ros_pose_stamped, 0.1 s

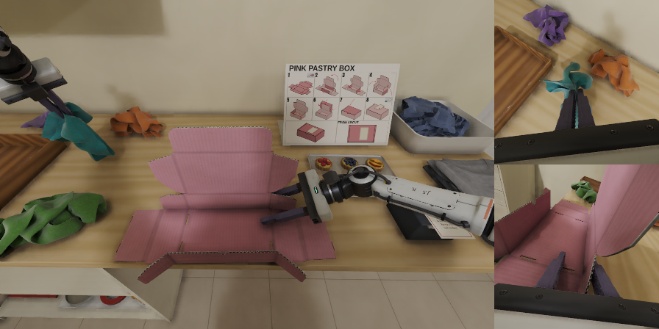R 477 -45 23, -1 88 -47, 99 9 14, 50. L 700 555 202, 47 24 -85, 64 -76 14, 6. Base. Camera 151 1 506, 73 1 -68, 1 -100 0
right_pose: {position: {x: 0.4775, y: -0.0453, z: 0.0225}, orientation: {x: -0.551, y: -0.657, z: -0.391, w: 0.335}}
right_gripper: {position: 0.0499}
left_pose: {position: {x: 0.6998, y: 0.5552, z: 0.2021}, orientation: {x: -0.896, y: -0.348, z: -0.275, w: 0.026}}
left_gripper: {position: 0.0058}
base: {forward: 0.0000, left: 0.0000, turn_left: 0.000}

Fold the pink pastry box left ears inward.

right_pose: {position: {x: 0.4718, y: -0.0463, z: 0.0036}, orientation: {x: -0.553, y: -0.667, z: -0.379, w: 0.324}}
right_gripper: {position: 0.0500}
left_pose: {position: {x: 0.7011, y: 0.5552, z: 0.2009}, orientation: {x: -0.896, y: -0.349, z: -0.274, w: 0.027}}
left_gripper: {position: 0.0061}
